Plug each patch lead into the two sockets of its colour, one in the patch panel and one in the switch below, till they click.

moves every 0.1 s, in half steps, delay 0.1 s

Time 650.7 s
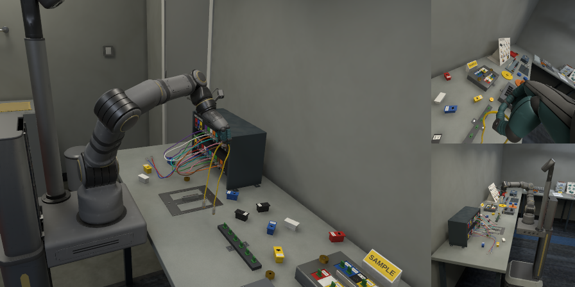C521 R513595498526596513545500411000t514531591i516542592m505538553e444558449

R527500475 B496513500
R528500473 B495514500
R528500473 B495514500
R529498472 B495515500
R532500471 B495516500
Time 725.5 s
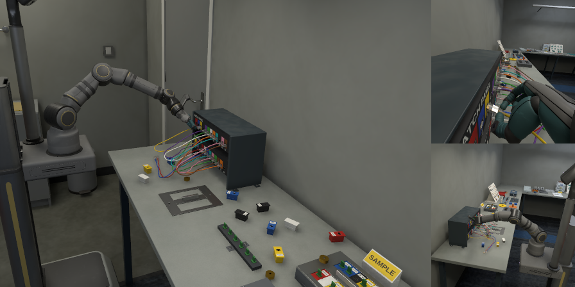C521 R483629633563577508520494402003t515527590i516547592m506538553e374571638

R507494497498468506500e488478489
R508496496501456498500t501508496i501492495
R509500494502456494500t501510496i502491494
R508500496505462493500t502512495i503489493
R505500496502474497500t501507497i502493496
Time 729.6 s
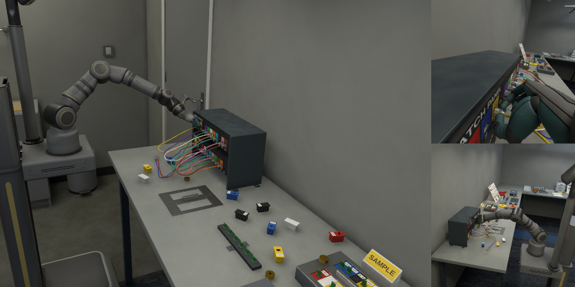C521 R487629634560577522543492410003t514527590i516547591m506538553e374569636

hold
R503502499
R498500496
R496500495
R496500495
R496500495t503513494i502489493
Rt503514493
Rt503515492i503487491
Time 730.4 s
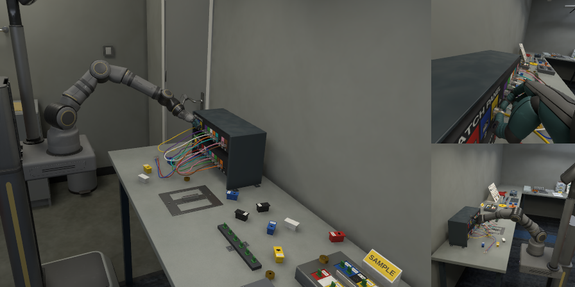C521 R487629634560577523544492410003t515527591i516547592m506538553e373568636

Rt502517491i503486490
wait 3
R501498496t502513493i502489493
Rt501504498i501496498
Rt500499500i500501500
Rt500498500
R501500498t500498500i500503500
Rt500498500i500503500
Rt500496500i500505500
Rt500496500i499503500
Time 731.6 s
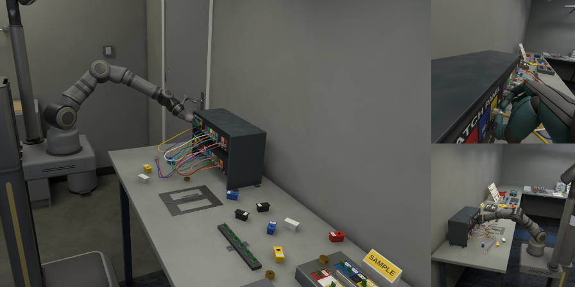C521 R487629633560577522544492410007t515524591i516550592m506538553e373568636

Rt500498500i499504500m500499502
Rt500502500m500499504
Rm500500505
Rm500500505
Rm500500505
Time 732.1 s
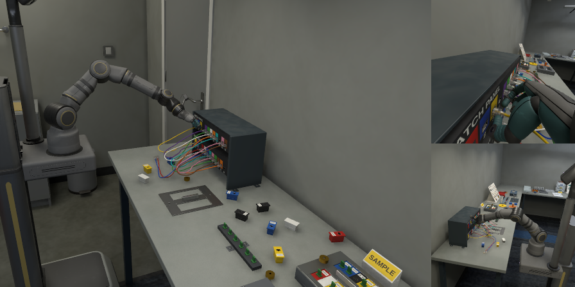C521 R487629634560577522544492410010t515523591i515554592m506538557e373568636

hold
Rt500501500m500499503
hold
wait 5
R492486497
R483470493t499498500i499503500
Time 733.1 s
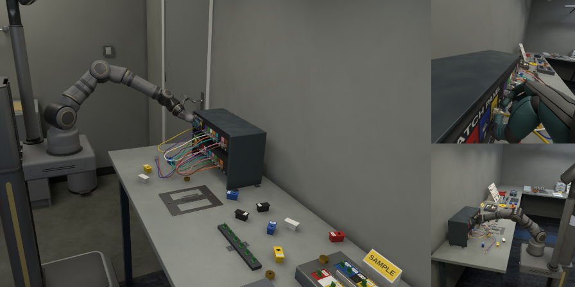C521 R487629634560577523544492410009t515524591i515554592m506537562e373568636

R467456487
R451450486500496500500
R431460491500484500500
R413478503502468501500
R400510526503448502500
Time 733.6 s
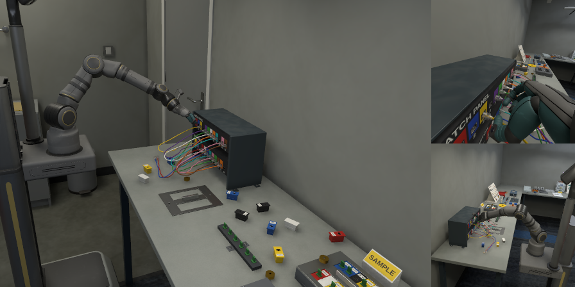C521 R478621632559577525548492412012t514523591i514557592m506537562e362558632

R393536546505430503500
R393556560507420505500
R395560568507418505500e443502519
R395562571505416506500e463508523
R395562576507412505500e484508516
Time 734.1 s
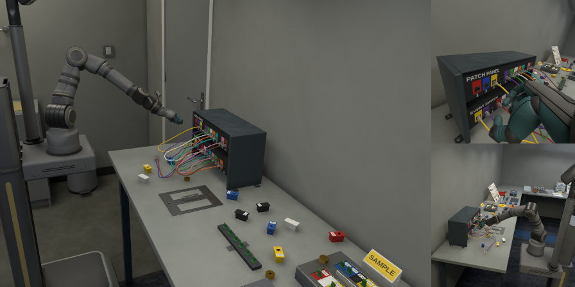C521 R456629643538576552583495445012t514522591i514557592m506537562e348555633

R396562577507410505500e505510513
R396564577507410505500e523514516
R404558572507416505500e532518517
R416552566507426505500
R436540551507442505500
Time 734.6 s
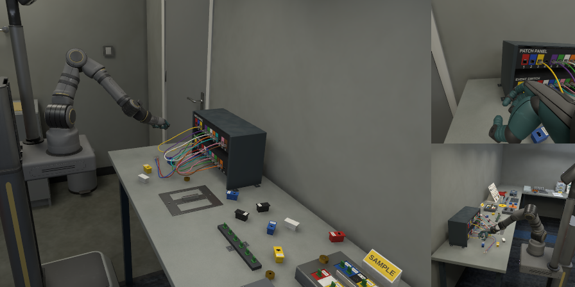C521 R434641659499575566600499502012t514522591i514557592m506537562e350558636

R455528537505458503500
R474516521503474502500
hold
hold
hold
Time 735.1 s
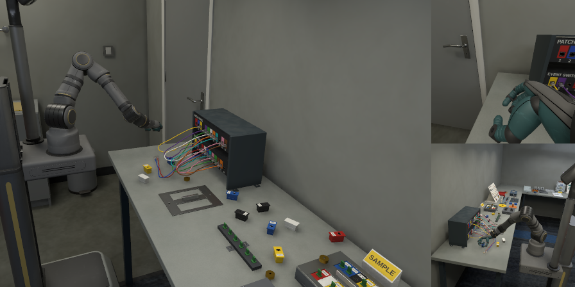C521 R426646665482573566597500526012t514522591i514557592m506537562e354561639

hold
hold
R501508488t500497500i500502500
R498516474500498500500t499492500i499507500
R497524459t499487501i499513500
R496530449500496500500t499485506i499516507
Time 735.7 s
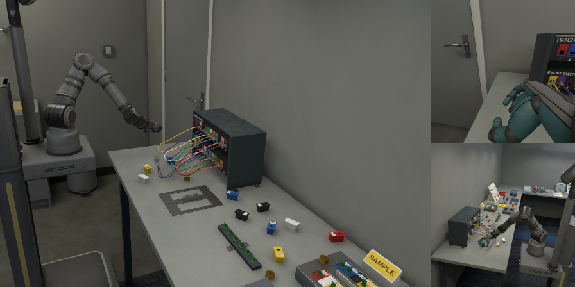C521 R425648662482573566596500527022t514516591i513563592m506537562e355562639

R495532443t499484510i499515512
R495534441500496500500t500488511i500509511
R495534441i500505506
R495534441500496500500i500502502
R495534441500496500500t500499501
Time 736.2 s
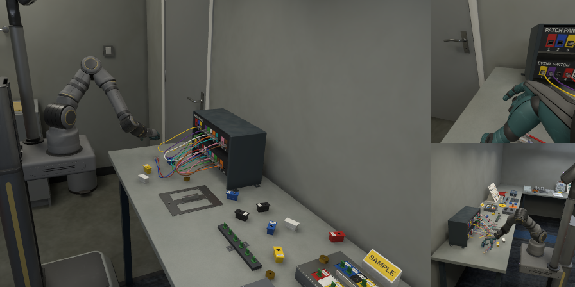C521 R424654650480573565596500529047t513499604i513580605m506537562e364567641

R495534441500496500500i500501500
R494534442500496500500
R495534443e548550508
R498532450e542552509
R502530458500498500500e536556515
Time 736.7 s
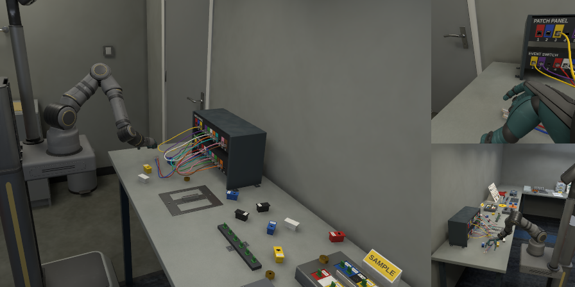C521 R423661639479573565595500531048t513498604i513581605m506537562e374575642

R507526468e531550512
R511524476e526546511
R512522482e524538504
R513522485
R512522486
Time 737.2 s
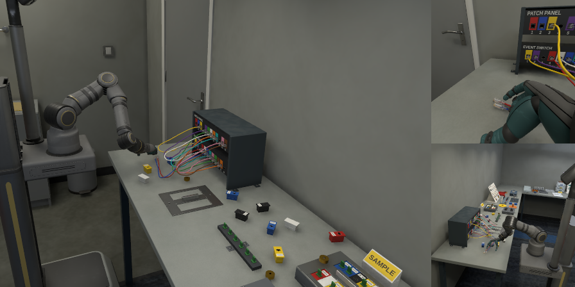C521 R425666634478573565595500532048t513498604i513581605m506537562e379584644

R510524490
R507526493
R503526495
R495522494
R487516491
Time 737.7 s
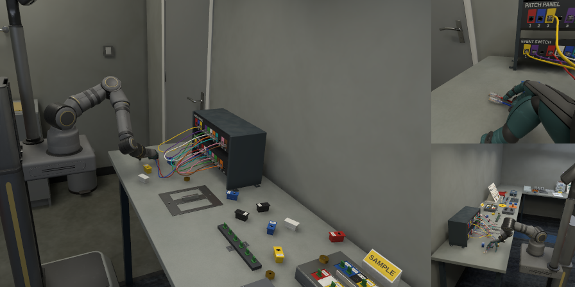C521 R426672632478573565595500532048t513498604i513581605m506537562e383588643

R475510487
R467506485
R467502485i500499500
R473502486
R482500490i499498500
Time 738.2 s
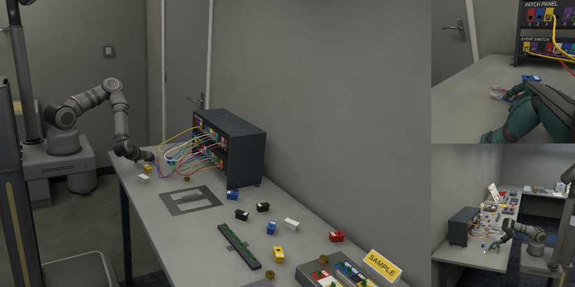C521 R420673630479573565595499532048t513499604i513582604m506537562e383589643

Rt499499500i499498500
Ri499498500
hold
hold
Rt499500499
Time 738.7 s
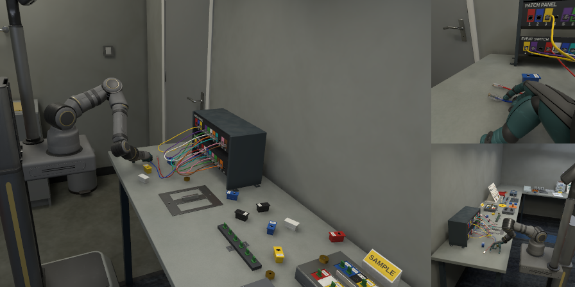C521 R419673629478573565595500532048t513498604i513580604m506537562e383589643

hold
R503496499
R506490502i500498499
R510474500t500504496i500493492
R516460494t500511489i500489487
R519444476500502500500t501512488i501490489
R522436454500504500500t501511491i501491494
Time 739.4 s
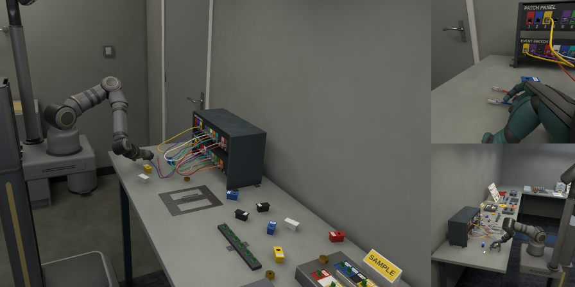C521 R421668629478573565595500532035t512505597i513570595m506537562e382586642

R523432428500506500500t501510495i501491498
R522432411500508500500t501510498i501494499
R519442416500508500500t500504500i500495500
R514456434i500495500
R507474461500504500500i500496500
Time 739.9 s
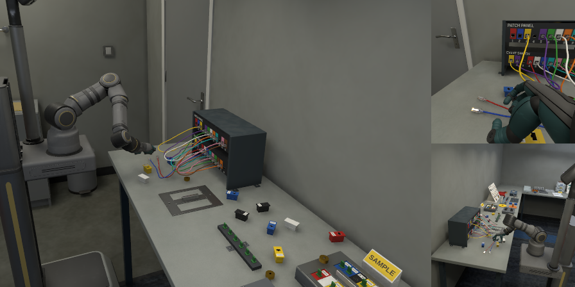C521 R425657616481573565596500528018t514518590i514561591m506537562e385582637

R504488481t500501500
Rt501504499
Rt501503500
Rt501504498i501495498m500500499
Rt500502500i500500501m499500500
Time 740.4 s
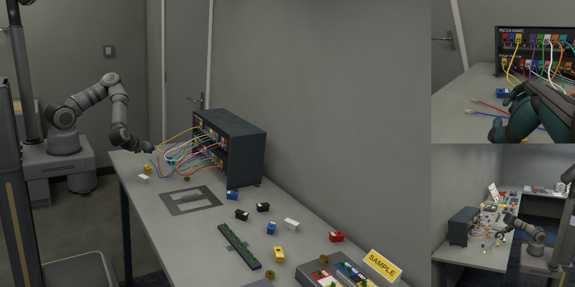C521 R426653611482573566597500526014t514520591i514557591m506537562e387582634

Rt500504499i501496499
Rt500500501i500502501
hold
R502502504
R502514521500496500500
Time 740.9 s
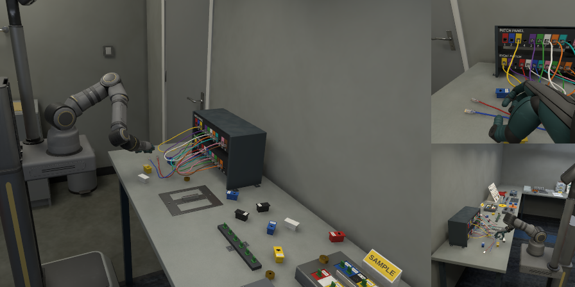C521 R425653611482573566596500526011t514522591i515556591m505536562e387582635

R505528542500492500500
R507544568500488500500
R510554584500486500500
R509560593500484500500
R508560591500486500500
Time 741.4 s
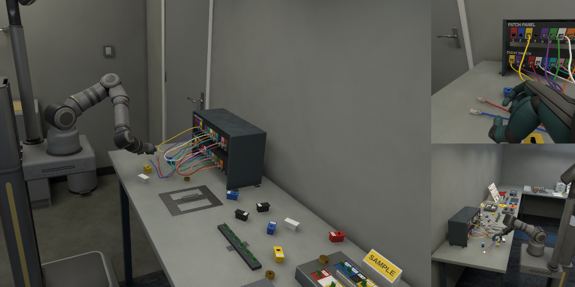C521 R427661622478573565595500533012t514522591i515556592m505536562e384585639

R506558579500488500500
R505552564500490500500
R501548544
R498544528
R497534515
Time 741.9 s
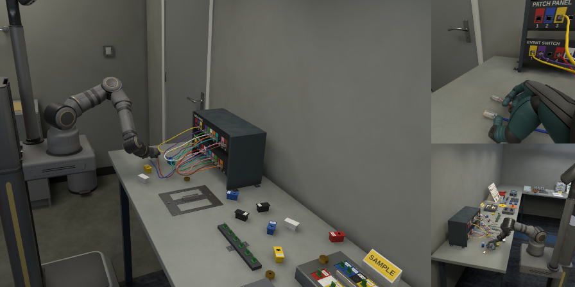C521 R427671635473573563592500540012t514522591i515556592m505536562e383589643

R497524508
hold
R499506502
R500502500
Rt500503500i500497500
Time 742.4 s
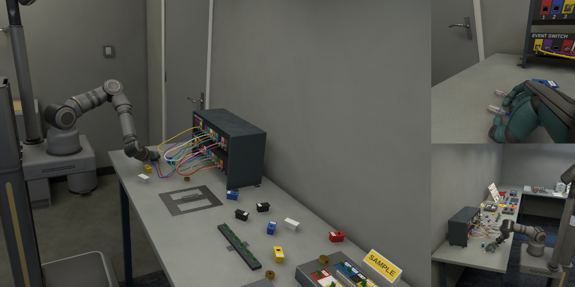C521 R427676637473573563592500540012t515522590i515556592m505536562e383591643

Rt500505500i500495500
hold
Ri500495500
Ri500495500
Rt499502500
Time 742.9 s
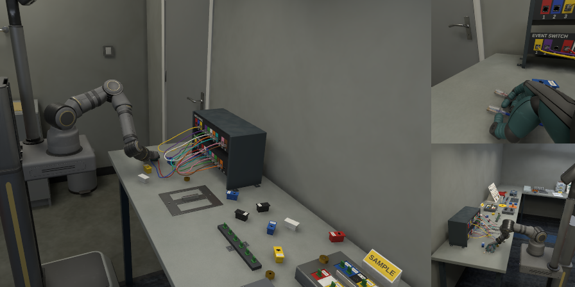C521 R427676637473573563592500540005t515527591i515551592m505536562e383591644

Ri501495500
Rt499499500i500499500
Rt500505497i501493497m500500499
Rt501512494i502488493m501500497
Rt501516491i503485490
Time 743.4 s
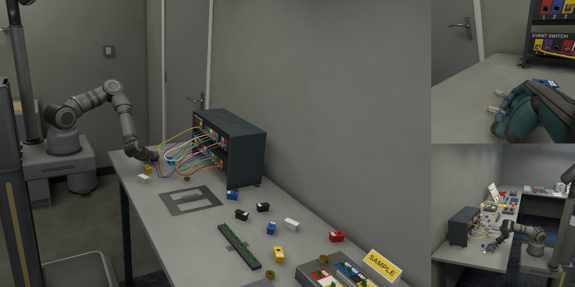C521 R427676638473573563592500540003t515527590i515548592m505536562e383591644

Rt502516492m500500497
Rt500511495i501489494m500500497
Rt500507497i501492496
Rm500500497
hold
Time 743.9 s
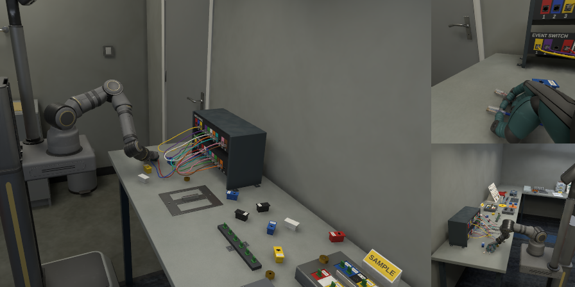C521 R427676637473573563592500540002t515528590i517547592m505536557e383591644

Rm500500498
R500490500
R500476500502500501500m500501498
R499452497503500502500
R495432494509500504500
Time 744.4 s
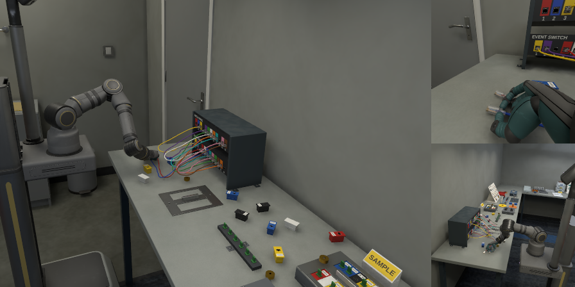C521 R427673638472573563592500540002t515528590i517547592m505537554e382589644

R492410487517502507500
R487396484525502510500
R488386479528506512500
R494384477528508512500t501509496i501491495
R504386476525514510500t501511495i501490494
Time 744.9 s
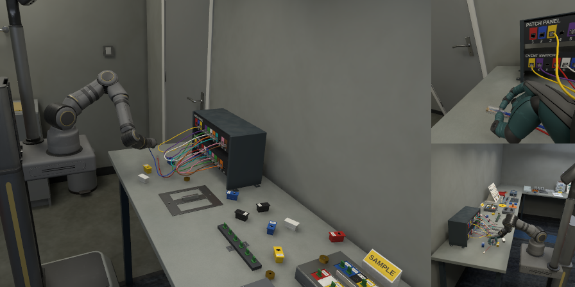C521 R425652635471561574593500537002t515528590i517547592m505537553e380578639

R515390474522520508500t501512494i501488493
R526394476515528506500t501511495i500489494
R536400479512538503500t500507497i499492496m500501499
R546410486506548502500e427450501
R554420491500558500500e411460517
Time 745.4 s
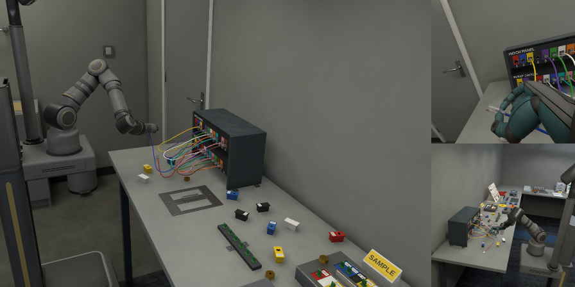C521 R430630631485552584599500517002t515528591i515547592m505538552e370565635

R560430497497568501500t501508496i502492495e397474534
R564438503496576499500t501510495i502490494e386490546
R563450507498580499500t501511494i502489493e386510553
R559464514499580497500t501513493i502487491e388528557
R551480518502580497500t502514492i503486490e397542555
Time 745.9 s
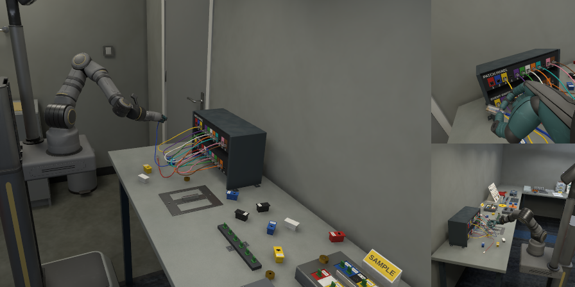C521 R444619631527554580595500467002t515528590i517547592m505538552e349564644

R546492522505578493500t502516491i502485489
R542502524505578493500
R541506526505578493500
R542512527506578495500e464548531
R546520524505576493500
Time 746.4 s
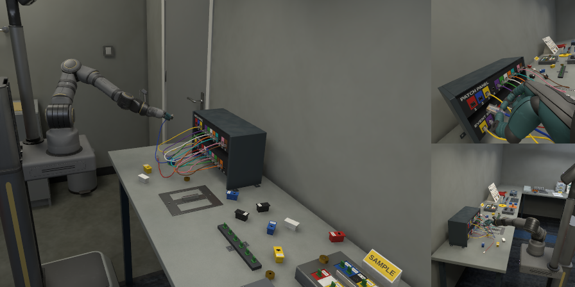C521 R454618635567550556564500423002t515528591i515547592m505538552e335573652

R554530520504572491500
R564544513503568488500e563532521
R567554505505562486500t501514493i503487491e585532517
R566556499505554486500t501509495i502491494
R554548496505542489500t501507496i502492495
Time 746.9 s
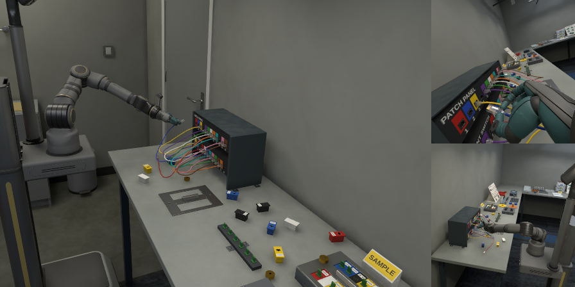C521 R467626637588542521523500403002t515528591i515547592m505538552e346580656

R539538496503530492500e565524501
R525524495502518497500e541512497
Rt500507497e522504496
hold
hold
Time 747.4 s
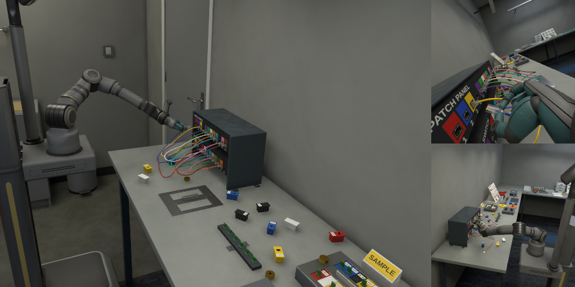C521 R472631636592539509509501400003t515528590i517547592m505538552e355583656

hold
R515498506
R533498513
R544498518499500502500
R545498519
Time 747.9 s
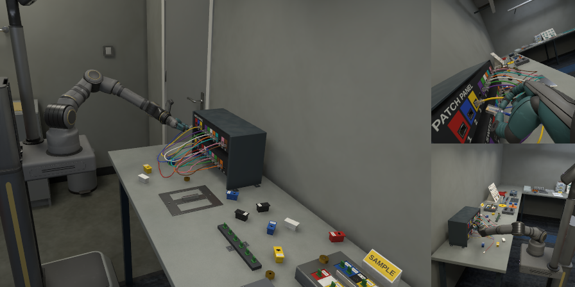C521 R475631637592539509509501400003t515528590i517547592m505538552e357583655

R536498515
R525498510499498502500
hold
R506500502499498502500t500508497
R504500501498498511500
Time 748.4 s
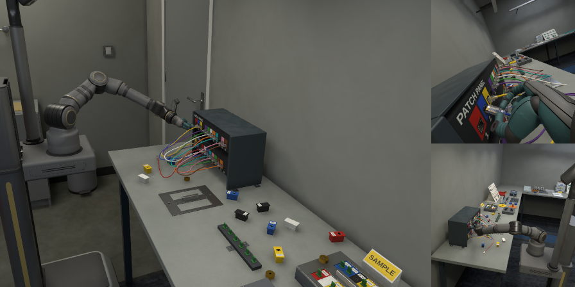C521 R481631640591540509510500400003t515528590i517547592m505538552e363584654

R503500499496496524500
R501496498493496539500
R501492496490498549500
R501488498490498554500
R501486498490498554500
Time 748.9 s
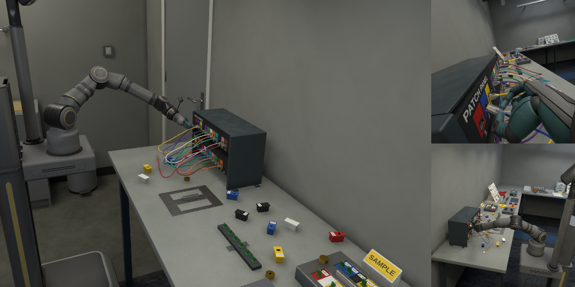C521 R481631640578562507512497401002t514528591i517547592m505538552e369575645

R502486501493498546500e532482464
R502488501493494534500e522492479
R503490502497488522500t501509496i500491495
R504492501498480513500t501508496
R507494497499468504500
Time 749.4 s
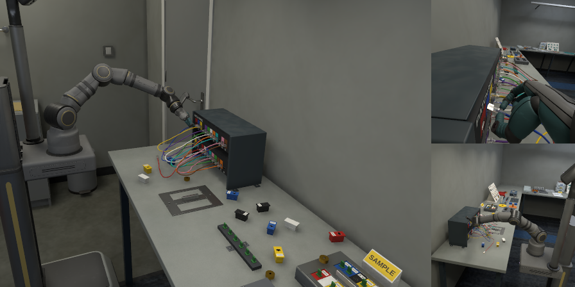C521 R480629640561579508518496402003t514528591i515547592m505538552e373572640

R506496495501458498500t501509496
R506498495502456494500t501511495i502489494
R506500495503462495500t502513494i503488493
R506502495502474497500t501511494i502489493
R507500497t501508497i501491495
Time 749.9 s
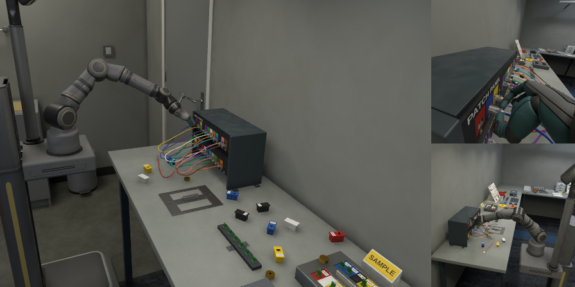C521 R481629639559577524542496410002t514528591i515547593m505538552e370566636

R507502497500500500500t501508496
R509500501500510500500t501510495i501490494
R511500502t501512494i501489493
Rt501514493i501487492
R511500502t502515492i502486490
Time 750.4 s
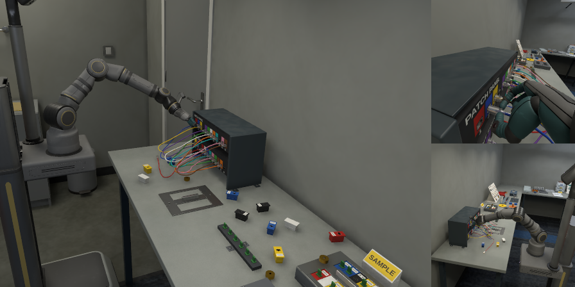C521 R482629639560577523540496408002t514528591i516547593m505538552e370567637

Rt503517491i503484489
Rt503517490i504484488
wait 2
R506504499492504497500t502514493i503486491
R506506499486508493500t502512494i502489493
R507506500480510491500t502510495i502490494
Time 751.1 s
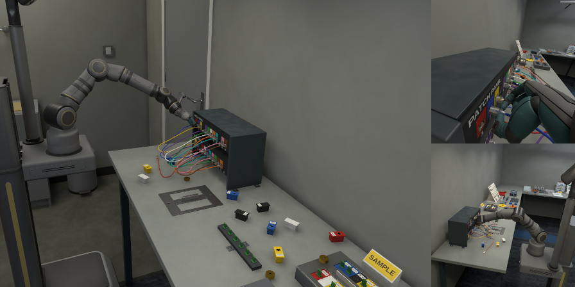C521 R482629639560577521539494408002t514528591i515547593m505538552e370568638

R509502501480508491500t502509496i502492495
Rt501508497i500492495
R508500503t501507497i498493495
Rt502506498i498493496
hold
